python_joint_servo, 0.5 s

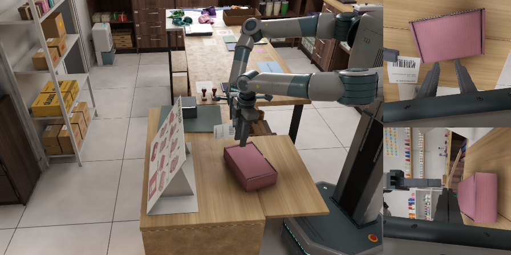R joints 82 46 -128 92 -122 -40 110, 663 -122 146, 40 91 -9, -10 -6 -99, 0. L joints 96 9 -108 72 98 -74 61, 705 3 167, 5 0 -100, 2 100 0, 36. Torso joints 818. Base. Camera 1200 866 938, -26 -77 -58, -94 33 -1
right.servo_j([1.424, 0.796, -2.227, 1.605, -2.132, -0.693, 1.914])
right.gripper.move(0.000)
left.servo_j([1.673, 0.154, -1.890, 1.255, 1.714, -1.288, 1.058])
left.gripper.move(0.036)
torso.move(0.818)
base.move(0.000, 0.000, 0.000)

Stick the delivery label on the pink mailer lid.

right.servo_j([1.462, 0.554, -2.366, 1.345, -2.432, -1.012, 2.235])
left.servo_j([1.675, 0.154, -1.889, 1.257, 1.715, -1.289, 1.059])
torso.move(0.817)
